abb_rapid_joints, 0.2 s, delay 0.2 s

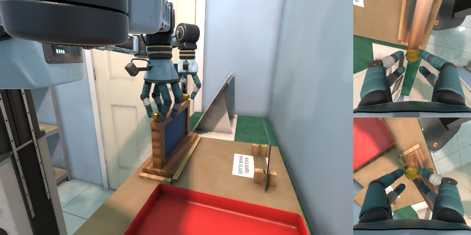R joints 80 35 -82 120 -96 96 133, 371 -74 197, 0 0 -100, -65 76 -1, 31, tips 18 -24 131, 19 23 131, -19 23 131, -19 -23 131. L joints 77 47 -76 106 -97 97 -132, 461 179 197, 0 -1 -100, -99 17 0, 32, tips 19 24 131, 19 -24 132, -19 -23 131, -19 23 131. Torso joints 755. Base. Camera 387 -546 328, 4 95 -29, 100 -5 -1
T_ROB_R: MoveAbsJ [80.4,35.3,-81.7,120.2,-95.8,96.4,133.2], vmax, fine, tool0;
T_ROB_R: g_MoveTo 30.8;
T_ROB_R: Set_thumb [18.2,-23.5,131.4];
T_ROB_R: Set_index [18.6,23.4,131.3];
T_ROB_R: Set_middle [-18.6,23.3,131.1];
T_ROB_R: Set_ring [-18.6,-23.1,131.2];
T_ROB_L: MoveAbsJ [77.2,47.4,-75.6,106.4,-96.7,96.8,-132.1], vmax, fine, tool0;
T_ROB_L: g_MoveTo 31.6;
T_ROB_L: Set_thumb [18.8,23.7,130.8];
T_ROB_L: Set_index [18.6,-24.1,131.5];
T_ROB_L: Set_middle [-18.6,-23.4,130.9];
T_ROB_L: Set_ring [-18.6,23.3,131.0];
Set_torso [755.5];
Set_base [0.0,0.0,0.0];

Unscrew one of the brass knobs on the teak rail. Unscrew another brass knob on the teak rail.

T_ROB_R: MoveAbsJ [80.0,35.9,-81.1,119.9,-95.7,96.9,146.6], vmax, fine, tool0;
T_ROB_R: g_MoveTo 30.2;
T_ROB_R: Set_index [18.6,23.6,131.2];
T_ROB_R: Set_middle [-18.6,22.8,131.3];
T_ROB_R: Set_ring [-18.6,-23.4,131.2];
T_ROB_L: MoveAbsJ [77.7,46.7,-76.1,105.4,-97.0,96.9,-146.7], vmax, fine, tool0;
T_ROB_L: g_MoveTo 31.4;
T_ROB_L: Set_thumb [18.8,24.0,130.9];
T_ROB_L: Set_index [18.6,-24.8,130.7];
T_ROB_L: Set_middle [-18.6,-22.9,131.1];
T_ROB_L: Set_ring [-18.6,23.0,131.0];
Set_base [0.2,-0.1,0.0];
